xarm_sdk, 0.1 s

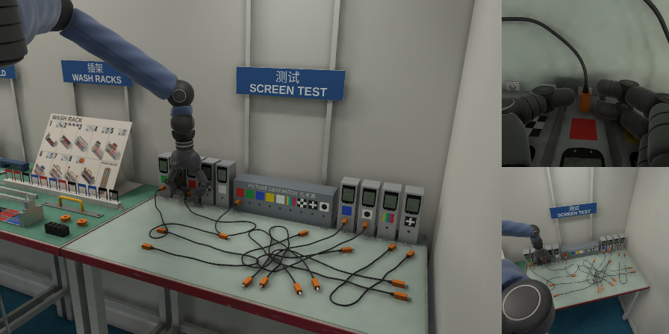R 685 -532 38, 7 -4 -100, 49 87 0, 24, tips 0 -24 159, 15 22 160, -15 23 160. Base. Camera -601 -590 543, 95 -12 -30, -12 -99 2
arm.set_servo_cartesian([684.8, -531.6, 38.1, -179.8, 4.8, 151.0])
arm.set_gripper_position(133)
arm.move_thumb(0.0, -24.1, 158.5)
arm.move_index(15.2, 22.0, 160.2)
arm.move_middle(-15.2, 22.6, 160.3)
base.move(0.0, 0.0, 0.0)

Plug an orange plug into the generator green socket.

arm.set_servo_cartesian([679.5, -529.3, 46.2, -179.8, 4.8, 152.2])
arm.set_gripper_position(126)
arm.move_thumb(0.0, -23.5, 158.8)
arm.move_index(15.2, 21.8, 160.1)
arm.move_middle(-15.2, 21.9, 160.2)
